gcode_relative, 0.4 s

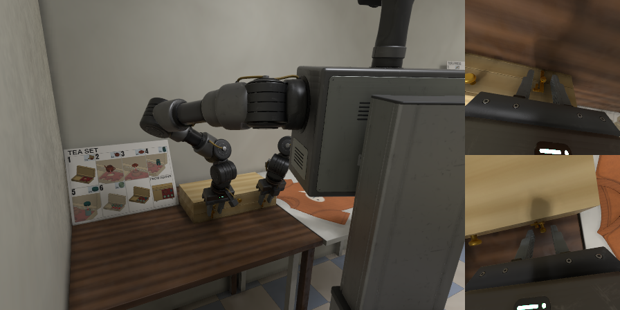R 523 155 51, 38 15 -91, 38 -93 0, 33. L 437 372 51, 35 15 -93, -39 92 0, 34. Base. Camera -597 385 619, 95 -7 -31, -7 -100 2

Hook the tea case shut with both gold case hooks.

T1 G91 G1 X-24.9 Y-20.1 Z49.8 A0.0 B0.0 C0.0 S73.5
T2 G91 G1 X-32.0 Y-3.6 Z50.3 A0.0 B0.5 C0.0 S74.4
